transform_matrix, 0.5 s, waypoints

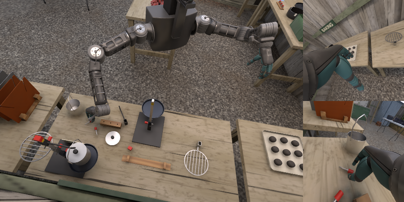R 376 -719 38, 12 -29 -95, -91 -41 0, 19, tips 15 23 124, 15 70 126, 6 44 75, -10 40 67. L 556 324 418, 0 0 -100, -100 0 0, 96, tips 15 12 123, 21 -106 124, 4 -106 125, -13 -107 122. Base. Camera 954 -529 1063, -49 23 -84, 33 94 7
right matrix: 0.387 -0.914 0.122 0.376 -0.868 -0.406 -0.286 -0.719 0.311 0.005 -0.950 0.038; gripper: 0.019; thumb: 0.015 0.023 0.124; index: 0.015 0.070 0.126; middle: 0.006 0.044 0.075; ring: -0.010 0.040 0.067
left matrix: 0.000 -1.000 -0.001 0.556 -1.000 0.000 0.000 0.324 0.000 0.001 -1.000 0.418; gripper: 0.096; thumb: 0.015 0.012 0.123; index: 0.021 -0.106 0.124; middle: 0.004 -0.106 0.125; ring: -0.013 -0.107 0.122
base: 0.000 0.000 0.000

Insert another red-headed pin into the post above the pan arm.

right matrix: 0.390 -0.914 0.114 0.379 -0.871 -0.406 -0.277 -0.719 0.299 0.008 -0.954 0.012; thumb: 0.014 0.023 0.124
